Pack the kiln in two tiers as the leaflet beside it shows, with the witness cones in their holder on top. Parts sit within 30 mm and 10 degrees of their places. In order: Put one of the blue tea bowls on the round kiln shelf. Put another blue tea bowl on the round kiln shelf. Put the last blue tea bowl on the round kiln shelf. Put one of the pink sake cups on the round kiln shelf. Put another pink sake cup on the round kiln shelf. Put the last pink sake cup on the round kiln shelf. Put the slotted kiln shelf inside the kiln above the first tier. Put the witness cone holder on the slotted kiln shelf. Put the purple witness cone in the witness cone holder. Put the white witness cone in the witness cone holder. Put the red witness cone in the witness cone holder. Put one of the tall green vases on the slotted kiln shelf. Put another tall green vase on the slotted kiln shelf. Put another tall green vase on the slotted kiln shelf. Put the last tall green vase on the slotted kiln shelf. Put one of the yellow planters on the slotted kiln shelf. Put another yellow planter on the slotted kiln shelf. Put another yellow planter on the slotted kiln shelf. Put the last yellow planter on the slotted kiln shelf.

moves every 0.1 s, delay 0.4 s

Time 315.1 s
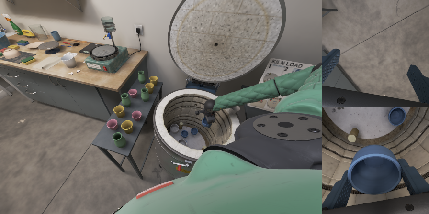C550 R595718385517598502488500599071e658567346 L285555258500600500414500450110e325540145 E470550

R510553501501501500500
R508554500501501500500e473537514
R506555500501502500500e470540513
R504555501e469542510
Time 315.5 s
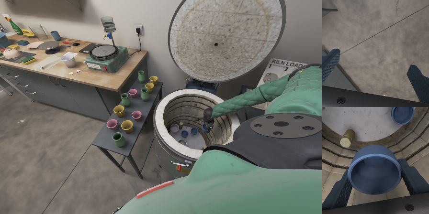C550 R601740386518598501490500600071e650580352 L285555258500600500414500450110e325540145 E470550

R503555500e468544507
R501551500e469544504
R501547499500500500500e470541502
R501541498e472536500
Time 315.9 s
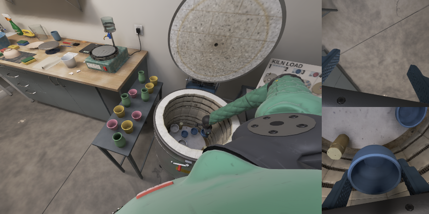C550 R604765386518598501493500600071e639596357 L285555258500600500414500450110e325540145 E470550

R500532500e476529499
R500522499
R500509500
hold
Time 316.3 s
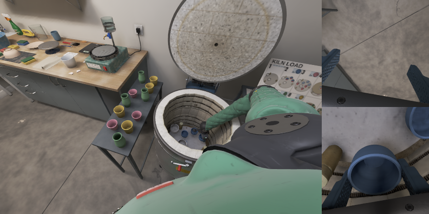C550 R604785386518598501493500600071e627612357 L285555258500600500414500450110e325540145 E470550

hold
hold
R501509500
R501518500
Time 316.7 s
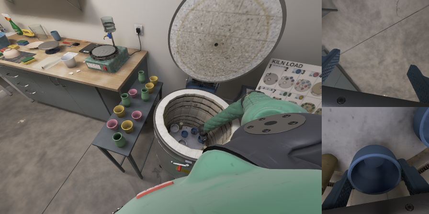C550 R604791386518598501493500600071e623617357 L285555258500600500414500450110e325540145 E470550

R500519499
R500513500
R500507500
hold
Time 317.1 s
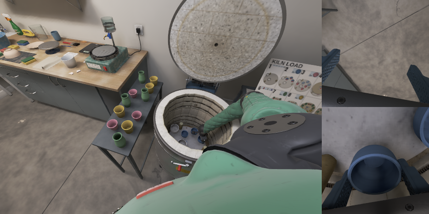C550 R604795386518598501493500600071e620621356 L285555258500600500414500450110e325540145 E470550

R500501499
R501501499500500501500
hold
hold
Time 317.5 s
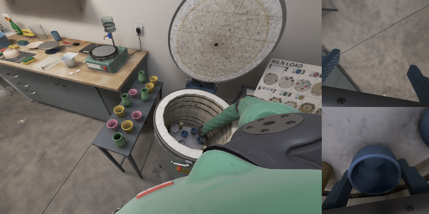C550 R604798387518598501493500600071e618624355 L285555258500600500414500450110e325540145 E470550

R500501499500500500517
hold
hold
hold
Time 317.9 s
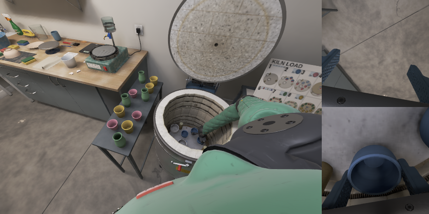C550 R604798387517599502493500600071e618624355 L285555258500600500414500450110e325540145 E470550

R501497500
R501483500
R501468500
R501454500
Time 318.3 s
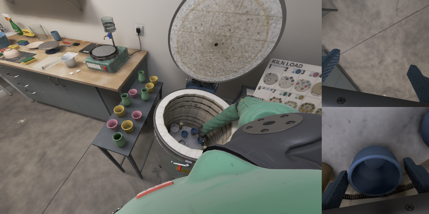C550 R604799386517599501493500600088e618624355 L285555258500600500414500450110e325540145 E470550

R500447499e529457507
R500443499500498500500
R498444499499495501500
R497443500499494501500
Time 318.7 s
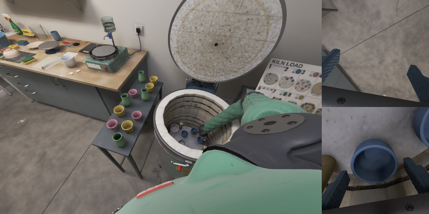C550 R604787386517599502493500600088e626614356 L285555258500600500414500450110e325540145 E470550

R495443500499494501500
R494442499500493501500
R492442499500492501500e523460492
R490443498499492501500
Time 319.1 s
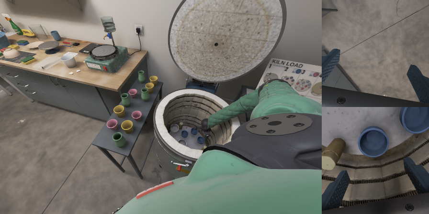C550 R603763387516599503487500599088e639595356 L285555258500600500414500450110e325540145 E470550

R487444499499492502500
R487443498499492502500
R486443499499491501500
R486443499499491501500
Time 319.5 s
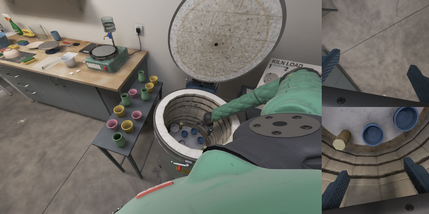C550 R599740386515599504477499597088e650578352 L285555258500600500414500450110e325540145 E470550

R486443499499491502500
R486444498499491502500
R485445498499490501500
R484445498499490501500
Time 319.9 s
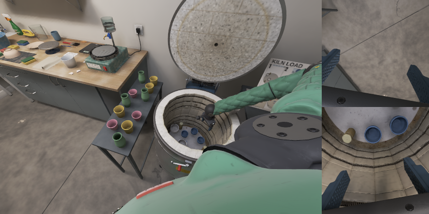C550 R594716386512599505465500594088e659566345 L285555258500600500414500450110e325540145 E470550

R481444498499490501500
R477448498499490501500
R473450498499489502500
R467452498499489502500
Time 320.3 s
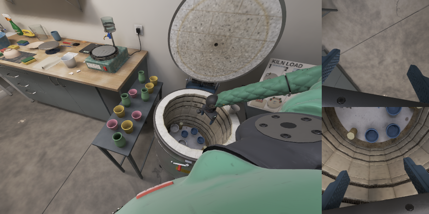C550 R587693385510599506452500588088e666556336 L285555258500600500414500450110e325540145 E470550

R464456497499490501500
R458462497499490501500
R455467496498490501500
R450472496498490501500
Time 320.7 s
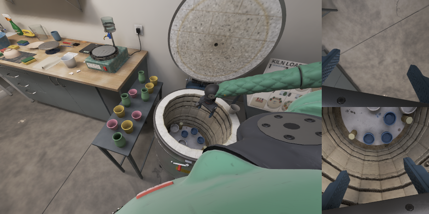C550 R576672385507600506439499579088e669551333 L285555258500600500414500450110e325540145 E470550

R448478496499490501500
R445484495499490501500e469515541
R445489495499490501500e465516542
R440492496499489501500e458517547
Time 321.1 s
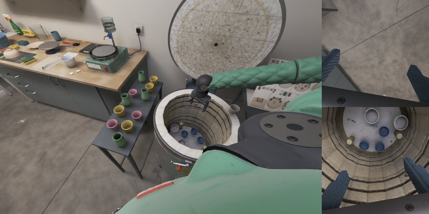C550 R557657383505600505428500570088e664555340 L285555258500600500414500450110e325540145 E470550

R440497495499490501500e455522545
R444500496499491501500e455520541
R445501496499491501500e452519539
R443501495499491501500e449519538
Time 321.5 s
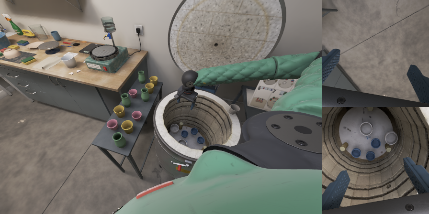C550 R534653381503600504419500558088e651562356 L285555258500600500414500450110e325540145 E470550

R444502495499492501500e448518535
R444502495499492501500e445516533
R445501496499492501500
R443501496499492501500
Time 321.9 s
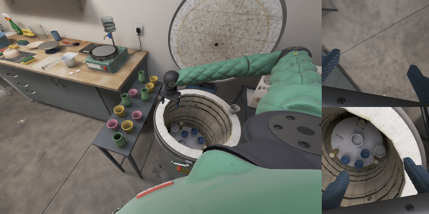C550 R510653379502600503412500547088e632569371 L285555258500600500414500450110e326540145 E470550

R445501496499493501500
R446501496499493501500
R451501496499494501500
R459500497500496501500e454507513
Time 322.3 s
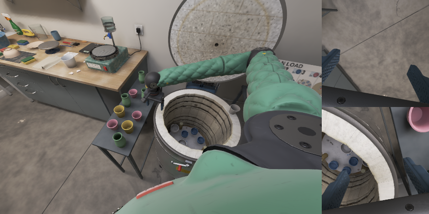C550 R486654378501600501407500537088e610576383 L285555258500600500414500450110e326540145 E470550

R468499497500497501500e462503510
R482499498e476502506
Re489503502
R502499500
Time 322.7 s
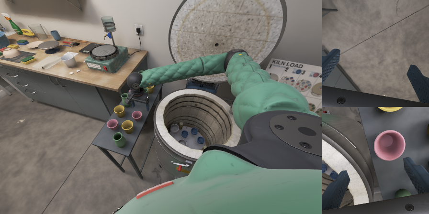C550 R465655376500600500404500529088e590580390 L286555258500600500414500450110e326540144 E470550

hold
R501502500500500500503
R501516500
R501531501
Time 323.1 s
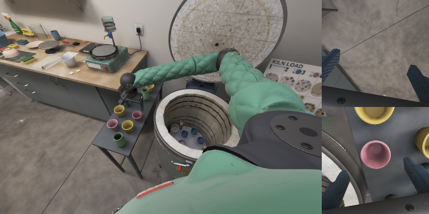C550 R460655376500600500404500527088e585580391 L286555258500600500414500450110e326540144 E470550

R502540501
R502539501
R502532501
R502525500
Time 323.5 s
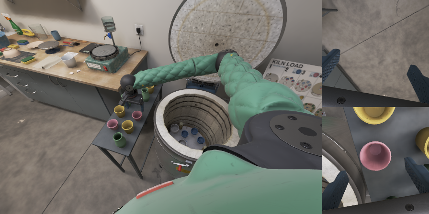C550 R460662376500600500404500527091e584583391 L286555258500600500414500450110e326540145 E470550

R501513500
R501504499
hold
hold
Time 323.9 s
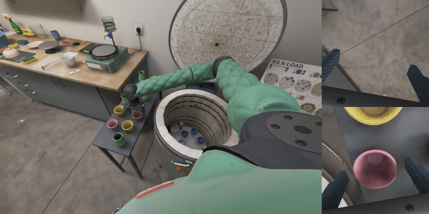C550 R461676377500600500404500527091e583590389 L286555258500600500414500450110e326540144 E470550

R501499500500500500494
hold
hold
R502498500500500500494
hold
